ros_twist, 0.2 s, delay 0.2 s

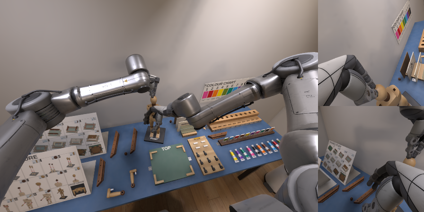R 508 -60 334, -17 47 -87, 94 34 0, 42, tips 14 21 134, 26 79 135, 7 80 135, -11 44 71. L 670 -111 403, 0 0 -100, -83 56 0, 0, tips 17 -38 134, 18 -57 136, 7 -47 80, -11 -43 71. Base. Head -13 42. Camera 138 -21 804, 72 -17 -67, -23 -97 0

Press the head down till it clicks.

right_twist: {linear: {x: 0.000, y: 0.000, z: 0.000}, angular: {x: 0.00, y: 0.00, z: 0.00}}
right_gripper: {position: 0.042}
right_thumb: {thumb_x: 0.000, thumb_y: 0.000, thumb_z: 0.000}
right_index: {index_x: 0.000, index_y: 0.000, index_z: 0.000}
right_middle: {middle_x: 0.000, middle_y: 0.000, middle_z: 0.000}
right_ring: {ring_x: 0.000, ring_y: 0.000, ring_z: 0.000}
left_twist: {linear: {x: 0.002, y: -0.001, z: -0.032}, angular: {x: 0.00, y: 0.00, z: 0.00}}
left_gripper: {position: 0.000}
left_thumb: {thumb_x: 0.001, thumb_y: -0.013, thumb_z: -0.007}
left_index: {index_x: 0.007, index_y: 0.029, index_z: -0.008}
left_middle: {middle_x: 0.000, middle_y: 0.000, middle_z: 0.000}
left_ring: {ring_x: 0.000, ring_y: 0.000, ring_z: 0.000}
cmd_vel: {linear: {x: 0.000, y: 0.000}, angular: {z: 0.00}}
head: {pan: 0.00, tilt: 0.00}
